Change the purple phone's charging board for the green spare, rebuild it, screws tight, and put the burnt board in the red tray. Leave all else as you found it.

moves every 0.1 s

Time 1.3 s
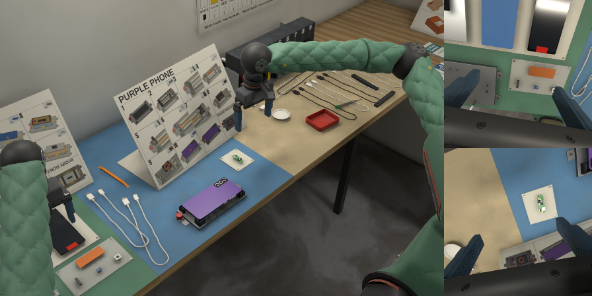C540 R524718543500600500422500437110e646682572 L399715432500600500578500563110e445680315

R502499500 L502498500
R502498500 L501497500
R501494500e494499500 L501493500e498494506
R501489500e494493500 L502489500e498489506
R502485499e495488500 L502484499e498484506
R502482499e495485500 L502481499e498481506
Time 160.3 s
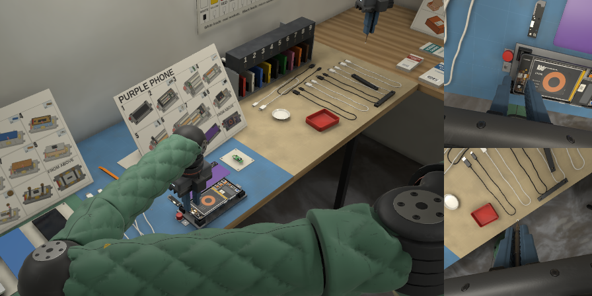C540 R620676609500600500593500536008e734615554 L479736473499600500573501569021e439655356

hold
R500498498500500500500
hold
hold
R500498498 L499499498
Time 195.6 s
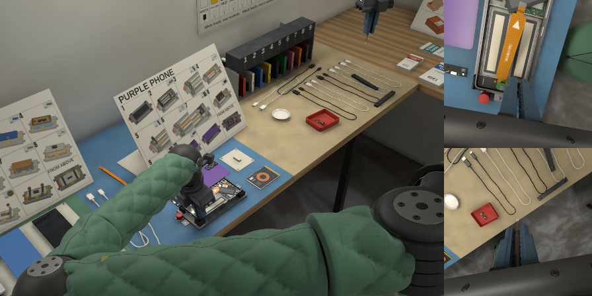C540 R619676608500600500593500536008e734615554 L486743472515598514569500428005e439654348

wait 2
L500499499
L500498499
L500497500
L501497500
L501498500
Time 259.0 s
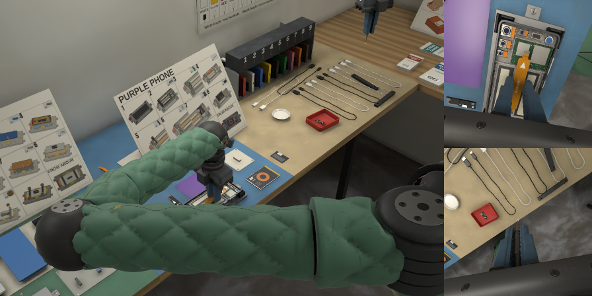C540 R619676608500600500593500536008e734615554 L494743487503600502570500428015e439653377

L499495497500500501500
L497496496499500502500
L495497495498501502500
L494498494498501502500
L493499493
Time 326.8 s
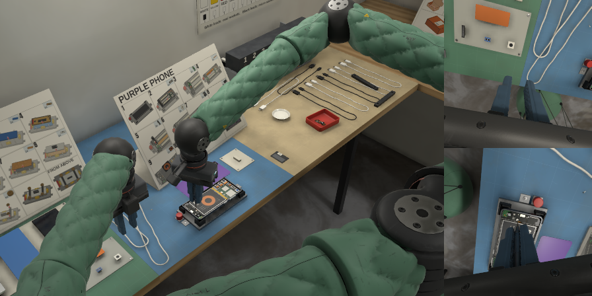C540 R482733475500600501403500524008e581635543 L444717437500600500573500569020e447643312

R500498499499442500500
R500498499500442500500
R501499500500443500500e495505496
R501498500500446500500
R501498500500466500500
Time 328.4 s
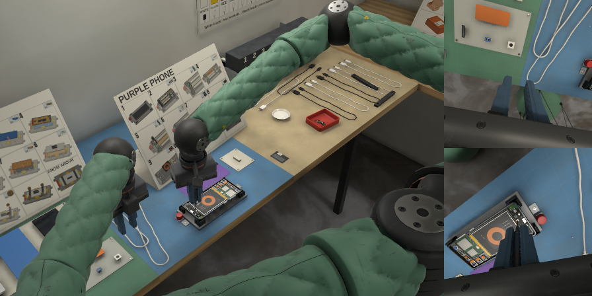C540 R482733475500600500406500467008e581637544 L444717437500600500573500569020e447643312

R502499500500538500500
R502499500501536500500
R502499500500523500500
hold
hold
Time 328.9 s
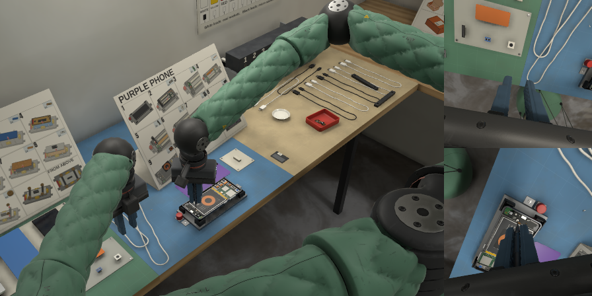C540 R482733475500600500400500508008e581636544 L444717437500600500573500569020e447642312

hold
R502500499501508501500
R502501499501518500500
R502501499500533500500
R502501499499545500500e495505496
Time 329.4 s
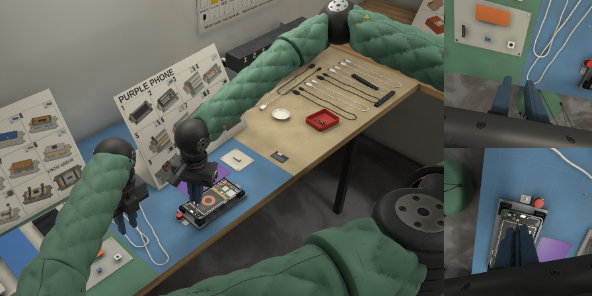C540 R482733475500600500408500540008e581636543 L444717437500600500573500569020e447642312

R502501499500552501500
R502501499500553501500
R502501499500554500500
R502501498500553500500
R501501498500554500500e494502495
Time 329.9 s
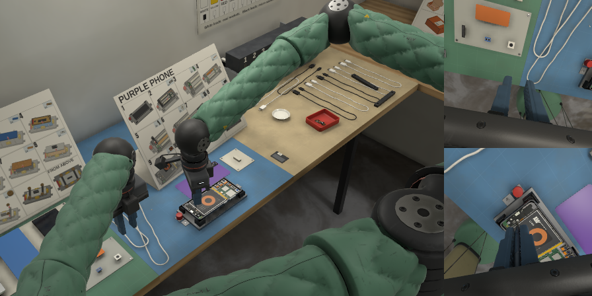C540 R483733474501600500479500598008e581636543 L444717437500600500573500569020e447643312

R501501498500552501500
R501501498500552501500
R501501499501553501500
R500501499500553500500
R500501499500555500500
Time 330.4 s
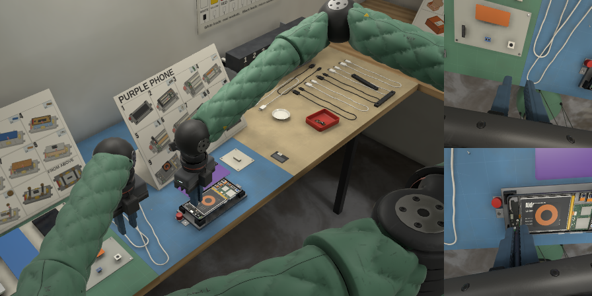C540 R483733474501600500566500575008e580635543 L444717437500600500573500569020e447643312

R500501499500553501500e494502495
R500501499501554501500
R500501500501553501500
R500501500500553500500
R500501500500554500500
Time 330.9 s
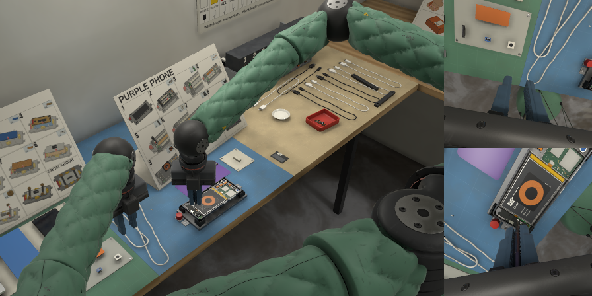C540 R482733473501600500599499489008e579633542 L444717437500600500573500569020e447643312

R500501501500550501500
R501501500500532501500
R501501500500514500500
hold
hold
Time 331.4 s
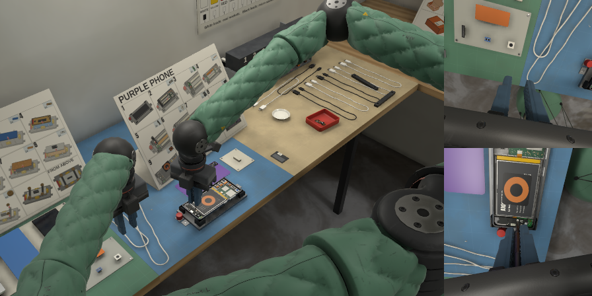C540 R482733473501600500588499453008e579633542 L444717437500600500573500569020e447643312

R502502500500503501500
R502502501500506501500
R501502501500512501500e495504496
R501502501500516500500
R501502500500512500500
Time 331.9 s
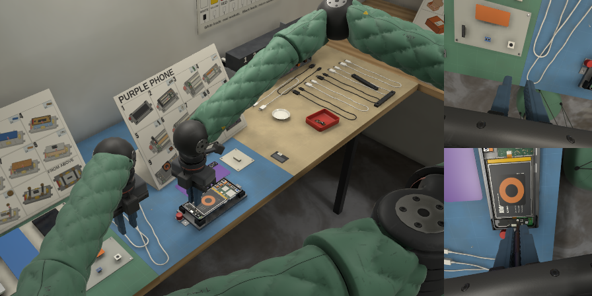C540 R482733474500600500579500438008e579632541 L444717437500600500573500569020e447643312

hold
hold
R502500500500497500500
R502497500500494500500
R503492501500494500500
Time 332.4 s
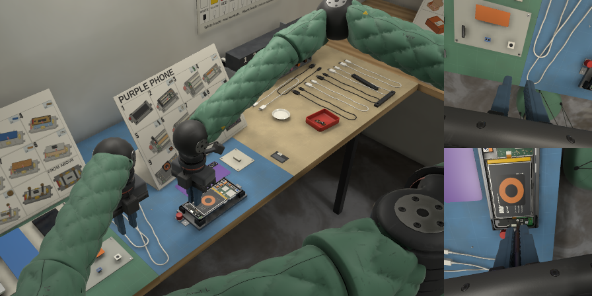C540 R482733474500600500581500441008e579632541 L444717437500600500573500569020e447643312

R504486502500492501500
R509477504500484501500
R515473506500474500500
R517475508501467500500
R516483508502464500500
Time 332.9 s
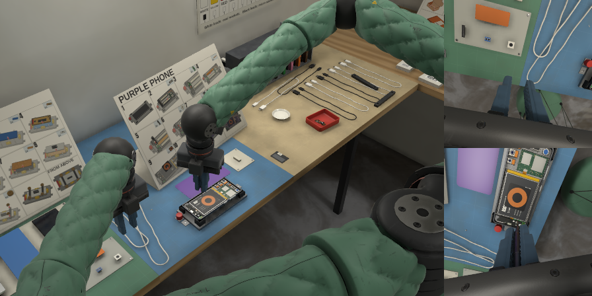C540 R487722477499600501597501477008e584626546 L444717437500600500573500569020e447643312

R514490506503462501500
R514493506503461501500e506496504
R515494506503461501500
R515495507503462501500 L502499502500499500494
R515496507504462502500 L503504513500494500500
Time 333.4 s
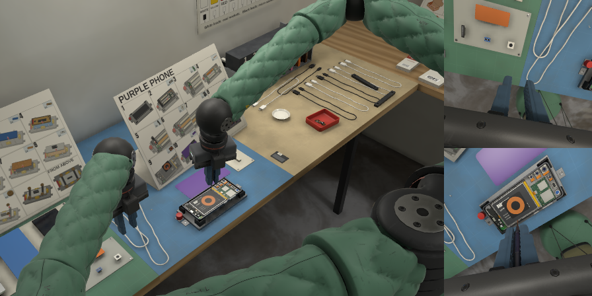C540 R494720480495600505590502544008e591622550 L444717437500600500572500570016e447642312

R515495507503462502500 L503509526501488501500
R515495506503462502500e510498506 L503514538501482502500
R515496506503462501500e513497508 L503516544501479503500
R515495506504462501500e512498507 L504517547501478502500
R516495506504462501500e513501508 L504518547501477502500
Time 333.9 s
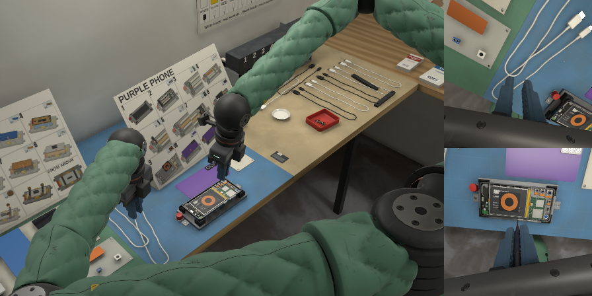C540 R501718483489599506541499591008e599619554 L445726458497600501544501590014e441646331

R516495505503461502500e514500508 L503517547502477503500
R515495505503461502500e516500509 L504517545502478503500
R515495505503462501500e515501508 L504517537501482502500
R515495504503462501500e515502508 L504518529501487502500
R514496503503462501500e513503507 L503518520501493501500
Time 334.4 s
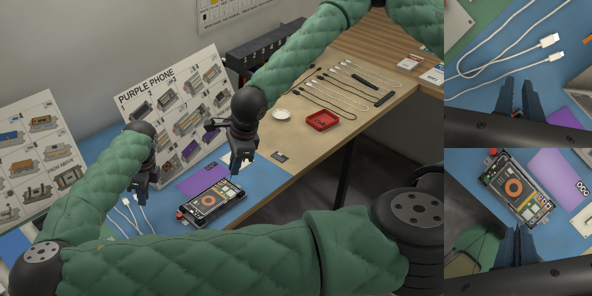C540 R508717486484599501473494596008e608617559 L447736478493600501513500599014e438651353

R512497503504461502500e512502506 L503520514
R509497502506462501500e506500503 L503520510
R506498502509463501500e499497499 L503518508
R504498502510463502500e498494498 L503511505
R504499501510463502500
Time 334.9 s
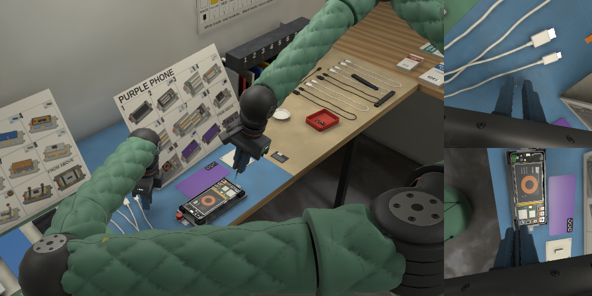C540 R511716487480598503419482556008e612614560 L448745482494600501513500599014e439655360

R504498501510463502500
R504498501511463502500
R503498501511463502500e497493497
R503498500511463502500
R502498500511463502500
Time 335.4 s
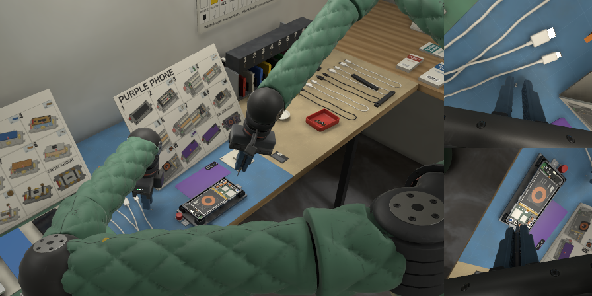C540 R512716488474596506404475491008e613608559 L448745482494600501513500599014e439655360

R503499500510464502500e500493498 L501499499
R502498500510463502500
R503498499511462502500
R503499500511462502500e499493497
R502499500511463501500
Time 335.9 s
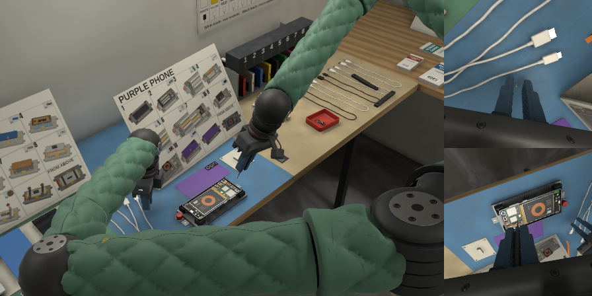C540 R513716488467594505432480429008e614603558 L448745482494600501513500599014e439655360

R502499499510463501500
R502498498510464502500e499490496
R503498499510464502500
R503498499510465502500
R503499499508471501500e497492496
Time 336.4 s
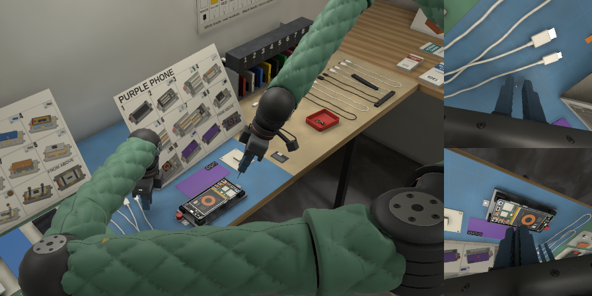C540 R513716487463593499489495401008e615596556 L448745482494600501513500599014e439655360

R503499499506480501500
R502499499503489501500
hold
R502499500500499500500
hold
hold
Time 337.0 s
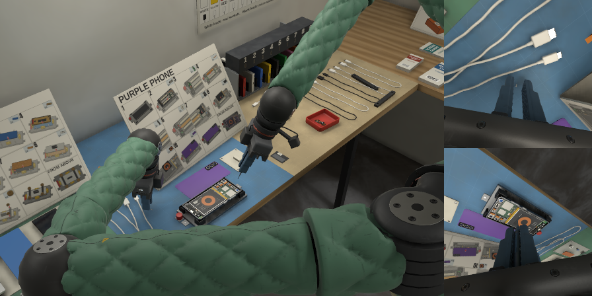C540 R513716487463593497504499400008e615594555 L448745482494600501513500599014e439655360

hold
hold
hold
R501499499
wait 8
L501503500500500501496
L501507500
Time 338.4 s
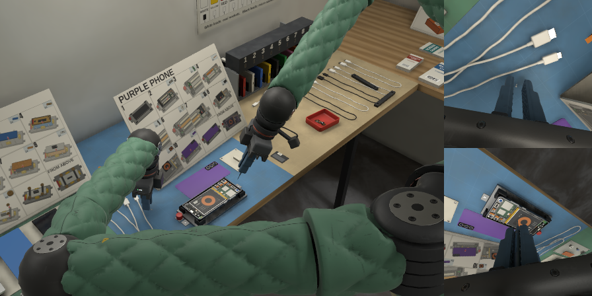C540 R513716487463593497504499400008e615594555 L447746482493600501513500599014e439655360

L502507500
L502503500
L502502500
L501502499
hold
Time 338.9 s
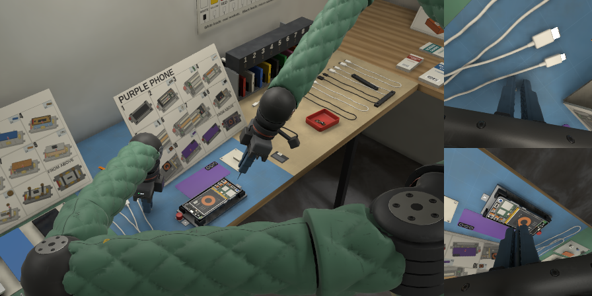C540 R513716487463593497504499400008e615594555 L448749482493600501513500599010e439657361

hold
R502499499 L502499500
L502498500
L503498499
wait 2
L502499500
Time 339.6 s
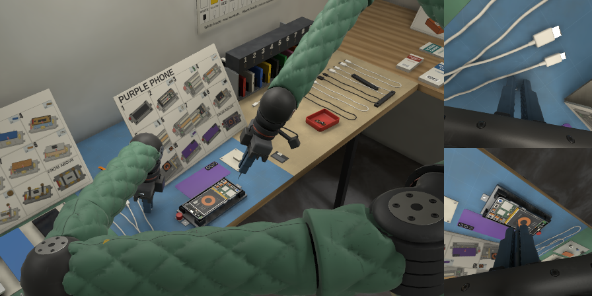C540 R513716487463593497504499400008e615594555 L448749482493600501513500599010e439657361

hold
L501499500
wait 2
L501498500500499504500
L501497500501499507500
L502497500501500507500
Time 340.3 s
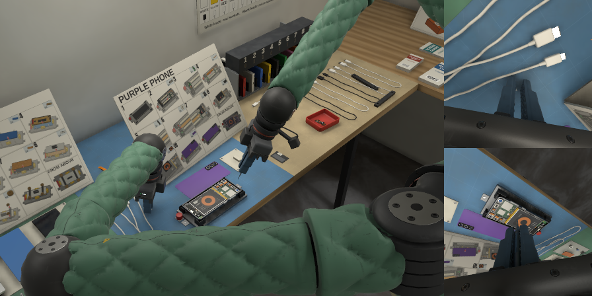C540 R513716487463593497504499400008e615594555 L448749482488599501512500599010e439657361

hold
L501499500500500502500
hold
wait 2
L501499500
L501499500500500500497
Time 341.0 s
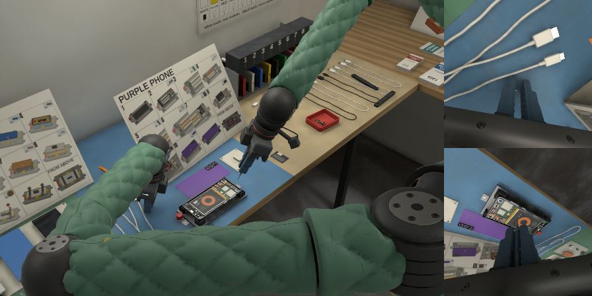C540 R513716487463593497504499400008e615594555 L448749482485599502512500599010e439657361

hold
hold
L501499500500500501497
hold
hold
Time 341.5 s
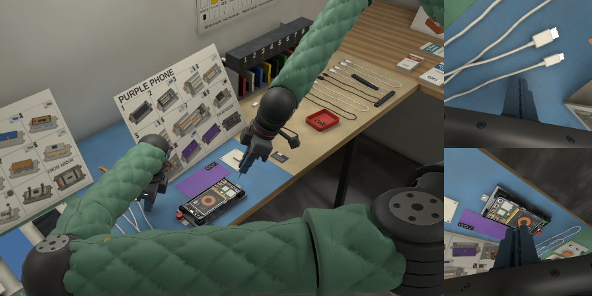C540 R513716487463593497504499400008e615594555 L448749482484599502512500599000e439657361

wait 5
L501497500
L501496500
L502493500
L502491499
L501489499
L501492500
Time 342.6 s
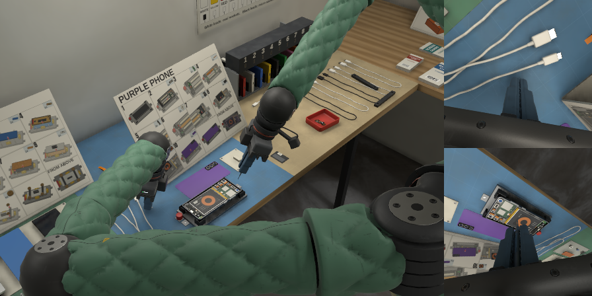C540 R513716487463593497504499400008e615594555 L448746482484599502512500599000e439656361

hold
hold
hold
hold
L503496497500499494500
R500499499500501500500 L504494495499498488500
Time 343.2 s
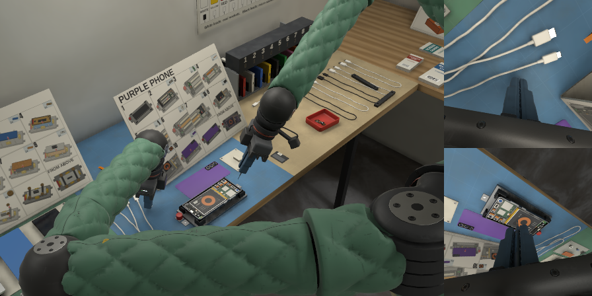C540 R513716487463593497503498400008e615594555 L448745482489599501511500599000e439656360

R491501495498505501500 L504493493498498484500
R481504492496509502500 L506493493498498482500
R474506490494511503500e478523497 L506495492499497480500
R471507489493512503500e478523497 L507497492499497480500
R471506488493513503500 L508498492499497480500
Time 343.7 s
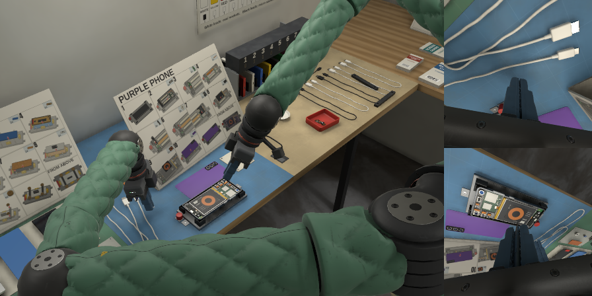C540 R501719483459591496486490401008e607600554 L451743478522597499507500600000e439658356

R473506489493513503500 L508498493500497480500
R473505489494513503500 L508499492500497480500e502512499
R473506489494512503500 L507499492500497481500e502512501
R472506488493512503500 L507499492500497480500e502514503
R472507489493513504500 L508500492500497480500
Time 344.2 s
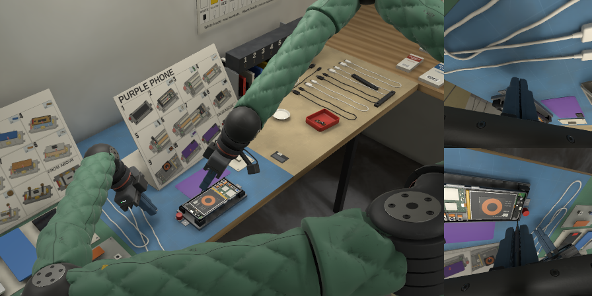C540 R486723477454589495465477409008e597612552 L454744474555583501501498600000e440662352

R472507490494513504500 L508499492500497480500
R473505489494512503500 L507498493500497481500
R473505489493512503500 L507499492500497481500
R473505489493512503500 L506498493500497481500
R475506490494512503500e478525487 L505498493500498483500
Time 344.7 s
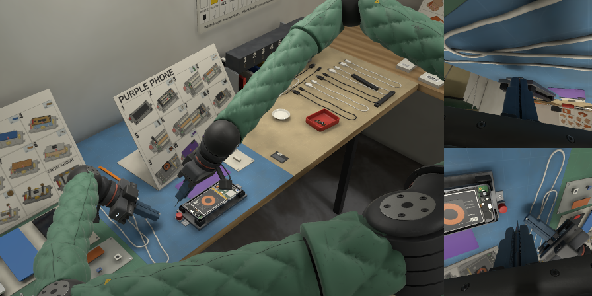C540 R471727472449586496448465422008e588626548 L456744470580560504495499600000e441670350

R479504492495510503500 L504498496500498488500
R488502494497506502500 L504498498500499494500
R497499499
L502497500
L501497499500500500500
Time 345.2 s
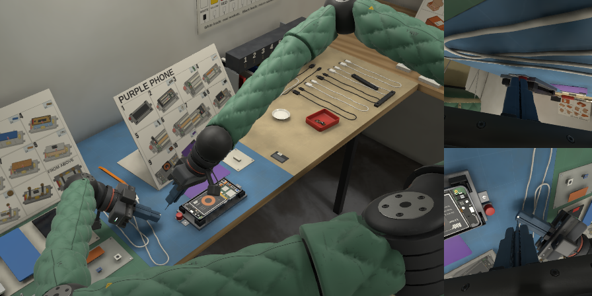C540 R466728470447585497443461428008e585630546 L457743469584553505494500600000e442672350

R501499499 L501498499
R498503499502501499500
R495505499503502498500
R495505498503502498500
R496504500
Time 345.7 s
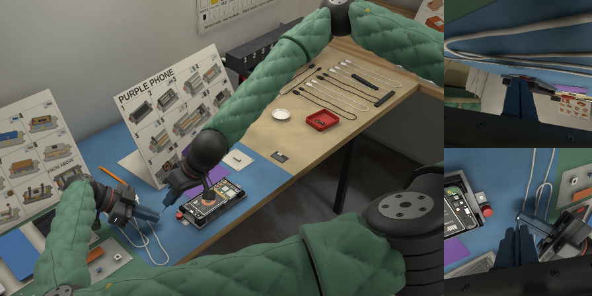C540 R464731470449586501440465428008e581630543 L457744469585553505494500600000e442672350

R498503500
R500502500500500500500
hold
hold
hold
R501499499
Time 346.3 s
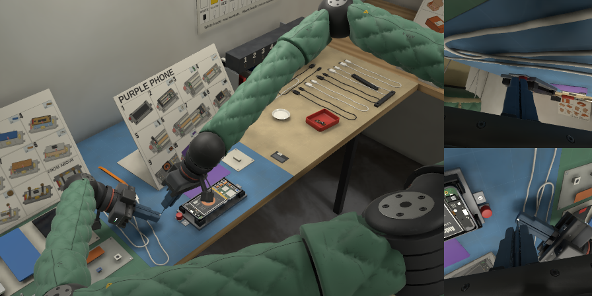C540 R463732470449586501440465428008e580631543 L457744469585553505494500600000e442672350

hold
R501499499
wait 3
R501499500
hold
hold
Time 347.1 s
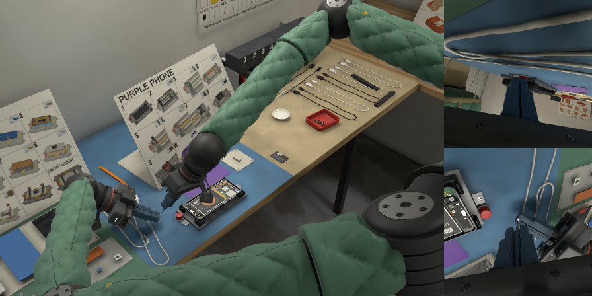C540 R462732470449586501440465428008e580632542 L457744469585553505494500600000e442672350

R501499500
hold
R501499499
hold
R501499500
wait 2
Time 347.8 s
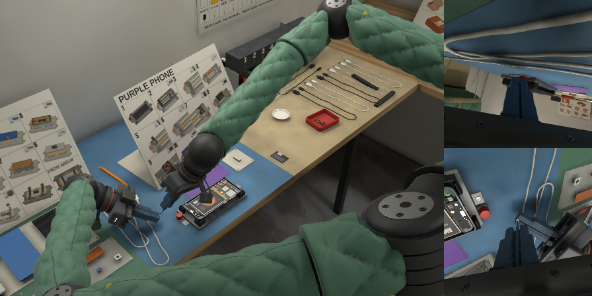C540 R462733470449586501440465428008e580632542 L457744469584553505494500600000e442672350

hold
hold
R502499500493512500500
R502499500486523500500
R502499500483528500500
R502499500483529500500e504530503
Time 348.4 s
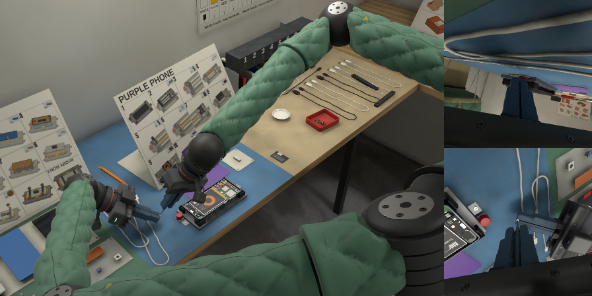C540 R462733470450586500424456452008e582639545 L457744469584553505494500600000e442672350

R502499500483529500500
R502499499483530500500
R502501499483530500500
R502499499483529501500
R502499500483529501500e504530500
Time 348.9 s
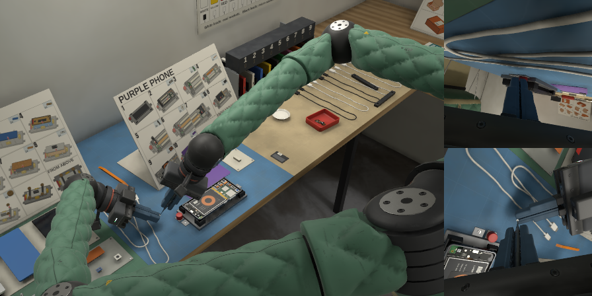C540 R463733470450587501414450511008e586654547 L457744469584553505494500600000e442671350

R502499500484527501500
R502498499489517500500
R501497500496506500500
hold
hold
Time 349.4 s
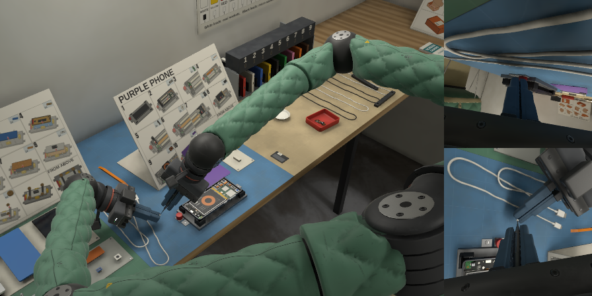C540 R463733470450587500421454540008e588660547 L457744469584553505494500600000e442672350

L501498500500500500514
hold
hold
hold
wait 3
L499497499
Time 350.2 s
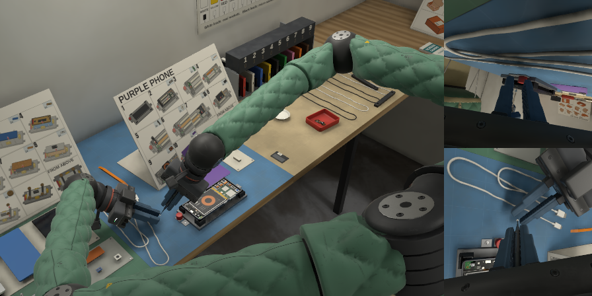C540 R463733470450587500421454540008e588660547 L457743469585553505494500600014e442672350

L496495499
L494494500
L495494500
hold
L500497499
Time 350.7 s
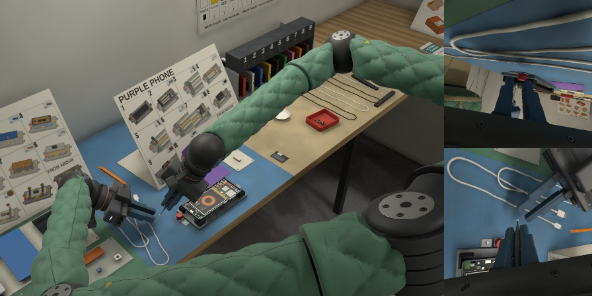C540 R463733470450587500421454540008e588660547 L454742469585553505494500600014e442672350

hold
L501498500
R502498499501499500500
R503497500503494499500
R505495501505487498500
R506494502508481496500
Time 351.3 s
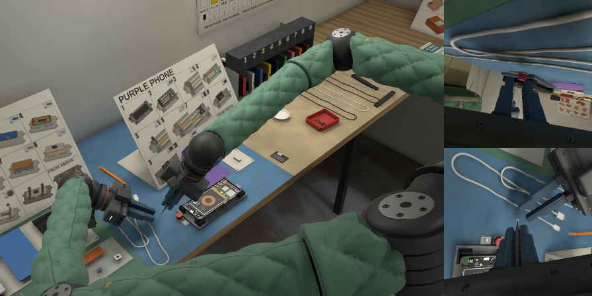C540 R463732470451587499417454531008e588658548 L454742469585553505494500600014e442672350

R507494502509477495500
R507493502510476495500
R508494502510476495500
R508494502510476495500
R508493503510475495500
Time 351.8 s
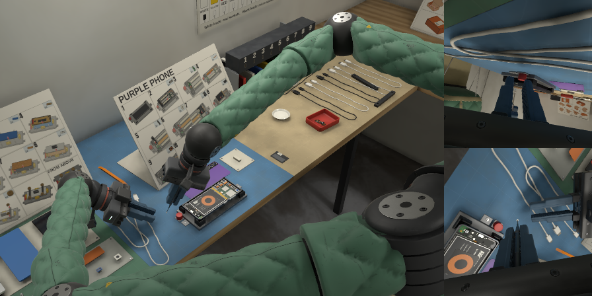C540 R466730471460592496410460485008e586646548 L454742469585553505494500600014e442672350

R509494503510475495500
R508494503510475495500
R508495503510475494500e490485493 Le500503509
R508495503510476495500
R508496503508476495500
